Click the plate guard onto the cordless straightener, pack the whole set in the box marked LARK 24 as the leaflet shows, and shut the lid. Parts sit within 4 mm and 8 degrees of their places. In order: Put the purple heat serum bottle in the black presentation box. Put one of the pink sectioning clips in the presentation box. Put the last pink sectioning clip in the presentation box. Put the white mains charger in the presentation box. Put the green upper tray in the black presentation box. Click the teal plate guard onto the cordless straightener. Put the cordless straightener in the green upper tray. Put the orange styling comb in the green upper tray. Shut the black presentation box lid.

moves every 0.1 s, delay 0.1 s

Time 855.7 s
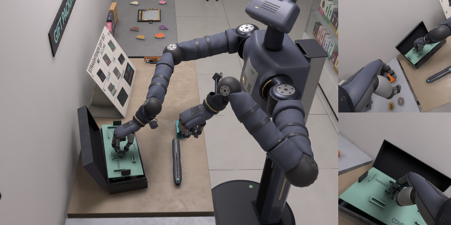C540 R453784528486596476405480475000t515542624i523555625m504553625r490543556l478542551e503728624 L517721487500600500600500506010t515471624i515435625m506457574r490460566l479460560e593712441

R501504501501499503500
R500505501
R500506500
R501506500
R501505501
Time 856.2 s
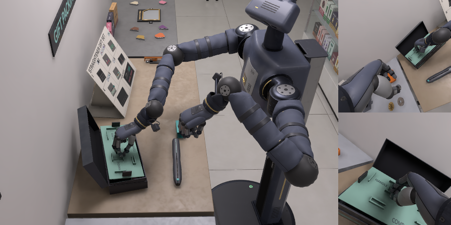C540 R453786528483596476406477473000t515542624i523554625m506554625r490543556l478542551e503730624 L517721487500600500600500506010t515471624i515435625m506457574r490460566l479460560e593712441

R502504501t499521490
R503504501
R502505501500500499500
R501505500500500498500
R500505500501500497500
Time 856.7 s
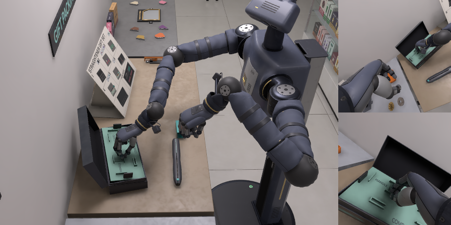C540 R454789529484596476406478474000t515541624i523554625m506554625r490543556l478542551e504731624 L517721487500600500600500506010t515471624i515435625m506457574r490460566l479460560e593712441

R499505500501500496500
R499505499501500496500
R499505499501500496500
R499505500501500496500
R499505501501500496500
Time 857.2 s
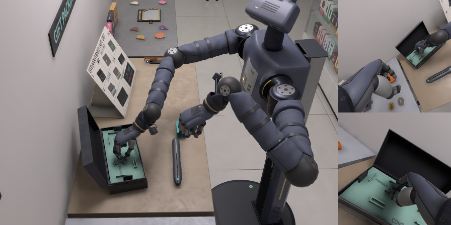C540 R454792528490597478405484473000t515541624i523554625m506554625r490543556l478542551e504732622 L517721487500600500600500506010t515471624i515435625m506457574r490460566l479460560e593712441

R499505500501500497500
R499504500501500497500t498521491i499491496
R499504500501500497500
R499503500
R499501500500500499500
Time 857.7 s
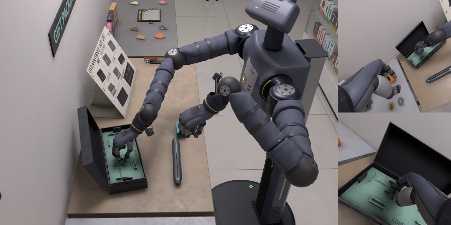C540 R453795528497598480404491473000t515541624i524554625m506553625r490543556l478542551e505732620 L517721487500600500600500506010t515471624i515435625m506457574r490460566l479460560e593712441

R500501500
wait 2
R500500500t498515494i498494498m500493496
Rt499504499i500498500m500498499
Rt500499500i500501500m500501500
Rt500498500i500502500m500502500
R500500500t500497500i500503500m500503500
Rt500495500i500504500m500504500
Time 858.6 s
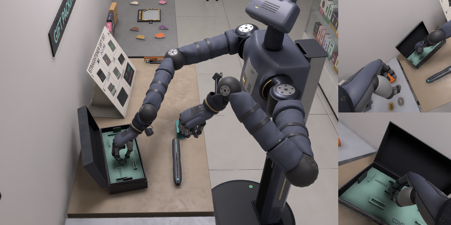C540 R453795528497598479404492473001t515539624i524556625m506555625r490543556l478542551e505732620 L517721487500600500600500506010t515471624i515435625m506457574r490460566l479460560e593712441

Rt500495500i500506500m500504500r500499502l500498504
Rm500503500r500498506l500499503
Ri500501500m500502500r500498504l501498506
Rr500497504l501499504
Rt500499500r500498503l501499504
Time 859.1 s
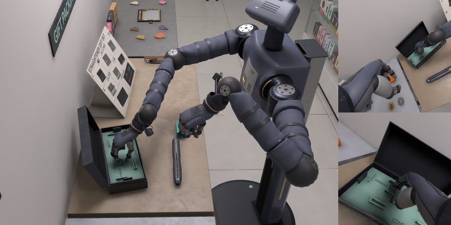C540 R453795528497598479404492473012t515534624i524562625m506560625r490541560l478540555e505732620 L517721487500600500600500506010t515471624i515435625m506457574r490460566l479460560e593712441

Rr500499503l500500502
R500498501l500500502
R500491501r500500502
R501483501500502500500t500495500i500505500m500505500r500501502
R506480504501508500500t500487500i500513500m500513500
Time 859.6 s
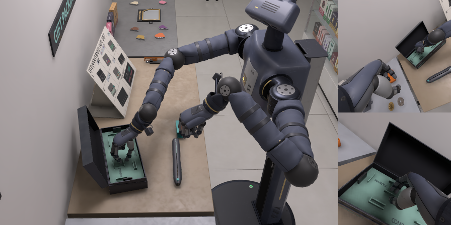C540 R453793529497598479404492473013t515533624i524561625m506561625r490539564l479539559e504731620 L517721487500600500600500506010t515471624i515435625m506457574r490460566l479460560e593712441

R510482508503516500500t500480500i500520500m500520500
R514487511504522500500
R516491512504526499500
R516494514505528499500
R517496514505529498500e505502480
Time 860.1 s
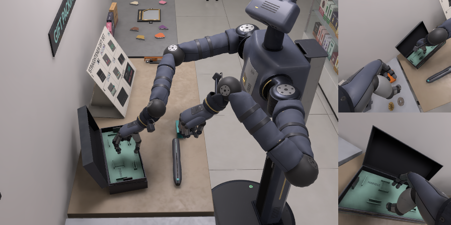C540 R458785533492599485400493504053t515513624i524581625m506581625r490540566l479539560e504727618 L517721487500600500600500506010t515471624i515435625m506457574r490460566l479460560e593712441

R517497514505529498500
R516497514505528498500
R516497514504528497500
R517498515504529496500
R517499516504529496500
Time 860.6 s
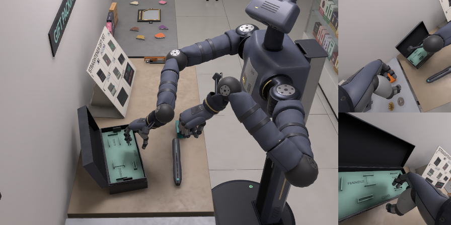C540 R467783541491600498416494554055t515512624i524581625m506582625r490540566l479539560e507727608 L517721487500600500600500506010t515471624i515435625m506457574r490460566l479460560e593712441

R516499516503528496500e505498486
R516499517502528496500e503494489
R516499518502529495500e501484489
R517500518502529495500e500477491
R516500518502529495500e500478495
